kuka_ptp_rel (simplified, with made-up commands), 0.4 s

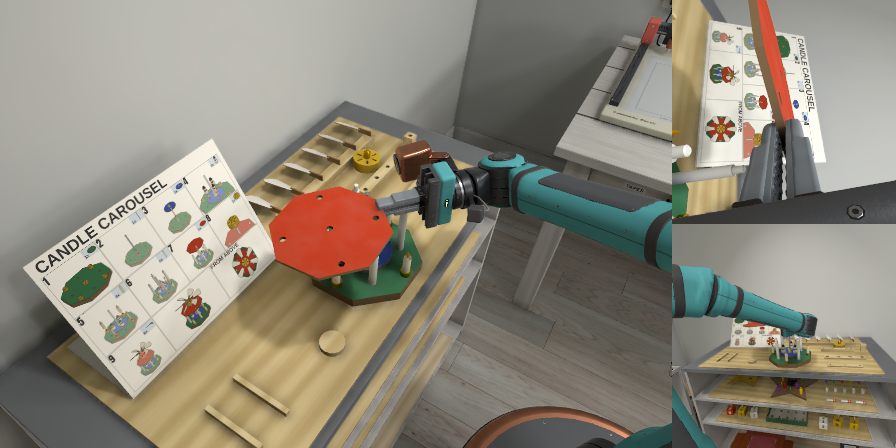R joints 36 -15 128 90 78 -23, 562 -97 234, 74 67 -8, 6 6 100, 5. Base. Camera 323 521 834, 34 -63 -70, -88 -48 0

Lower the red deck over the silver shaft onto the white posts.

PTP_REL {A1 8.42, A2 6.49, A3 -3.69, A4 -0.11, A5 7.73, A6 -3.02}
GRIP(0.4)
